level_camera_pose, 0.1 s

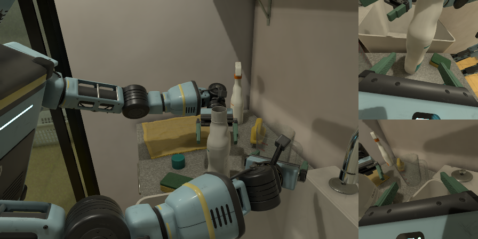R 241 404 581, 50 27 82, 85 -1 -52, 110. L 99 434 759, -11 42 -90, -99 -1 11, 110. Camera 555, -3 42 91, 100 6 0
R560601395550527582585499448110 L525609440489542410401499511110

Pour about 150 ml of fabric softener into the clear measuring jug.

L524611433484542411402499518110
